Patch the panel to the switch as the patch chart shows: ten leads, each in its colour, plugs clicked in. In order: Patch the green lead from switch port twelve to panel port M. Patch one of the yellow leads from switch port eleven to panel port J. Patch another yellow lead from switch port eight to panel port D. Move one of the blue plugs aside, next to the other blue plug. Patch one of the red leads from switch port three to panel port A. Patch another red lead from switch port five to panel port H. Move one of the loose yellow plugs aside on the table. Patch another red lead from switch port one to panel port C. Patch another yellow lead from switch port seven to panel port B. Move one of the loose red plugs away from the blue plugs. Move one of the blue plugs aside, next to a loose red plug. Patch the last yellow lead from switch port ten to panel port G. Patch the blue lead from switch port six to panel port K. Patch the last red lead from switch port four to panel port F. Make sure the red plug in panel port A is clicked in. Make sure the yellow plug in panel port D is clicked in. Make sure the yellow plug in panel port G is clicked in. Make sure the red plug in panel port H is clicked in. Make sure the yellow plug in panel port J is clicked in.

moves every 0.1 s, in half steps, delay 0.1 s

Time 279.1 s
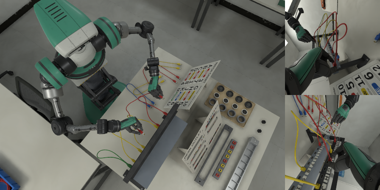C569 R498754293566559454557499582002t515534624i516557626m507545563r490543556l478541551e384765303 L530773352562559448564501577003t515466624i516442626m507455562r489457556l478458551e508762475

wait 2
R500500500498500500500
R500510498497500495500
R502524498495500491500
R503548494490500484500
R505564493487502478500
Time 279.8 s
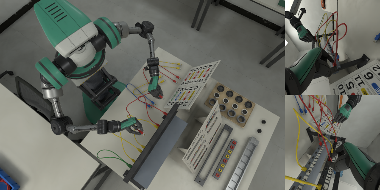C569 R499757293568556453557499582002t515534624i516557626m507545563r490543556l478541551e382767304 L530773352562559448564501577003t515466624i516442626m507455562r489457556l478458551e508762475

R508580491484502473500
R509580493485502471500
R511574498484500473500
R515560507487500480500
R521538520492500487500
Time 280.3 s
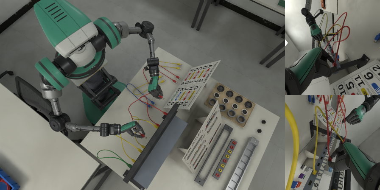C569 R501774291578533447557497582002t515534624i516557626m507545563r490543556l478541551e373779311 L530773352562559448564501577003t515466624i516442626m507455562r489457556l478458551e508762475

R528522529
R529510533502500500500
R528506529505500507500
R523504520511500518500
R519506509518500525500
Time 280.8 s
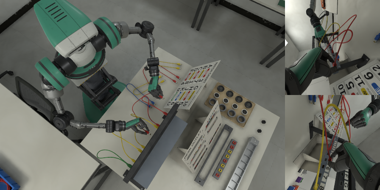C569 R508779298578532447557496582002t515534624i516557626m507545563r490543556l478541551e377783315 L530773352562559448564500577003t515466624i516442626m507455562r489457556l478458551e508762475

R514506500521500530500
R512508498521500530500
R509504497516500525500
R506504501511500518500
hold
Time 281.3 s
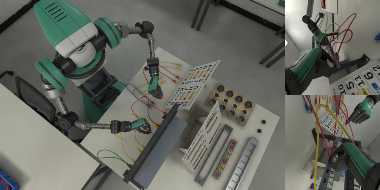C569 R511782298568557453558497581002t515534624i516557626m507545563r490543556l478541551e387778313 L530773352562559448564500577003t515466624i516442626m507455562r489457556l478458551e508762475

hold
hold
hold
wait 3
R502498498500498502500
R505498495500496502500
